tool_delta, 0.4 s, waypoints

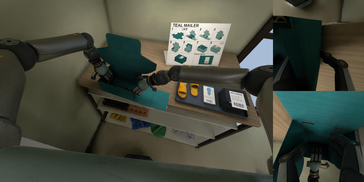R -21 601 468, -66 69 30, -23 20 -95, 61, tips 0 -41 145, 23 38 147, 0 38 147, -23 39 147. L -209 624 541, 18 98 1, -89 16 42, 4, tips 0 10 142, 23 -12 145, 0 -11 145, -23 -10 144. Base. Head 6 54. Camera 1481, 0 82 58, 100 0 0

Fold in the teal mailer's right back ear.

R493499509500501504537t500476498i500513500m500514500r500522498 L502501508500501500496t500483492i500509497m500509497r500508497 B500500500 E499500
